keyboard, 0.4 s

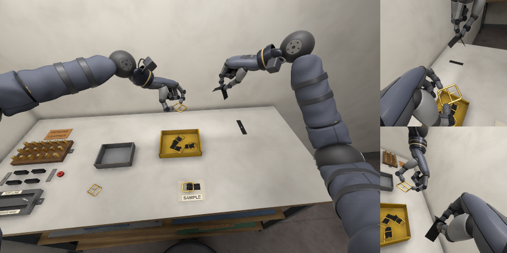R 126 283 477, -27 95 15, -79 -31 53, 0, tips 16 41 123, 16 56 124, 6 45 62, -10 43 56, -22 42 51. L -47 347 434, 35 89 -29, -63 -1 -78, 21, tips 17 -21 107, 17 -70 108, 6 -45 64, -10 -43 57, -22 -42 51. Base. Head 0 46. Camera 621, 0 72 69, 100 0 0

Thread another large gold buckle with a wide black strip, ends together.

R> a62 r49 s25 i4 q17 j5 L> d54 r39 w21 q21 l1 x15 middle 0 0 -1
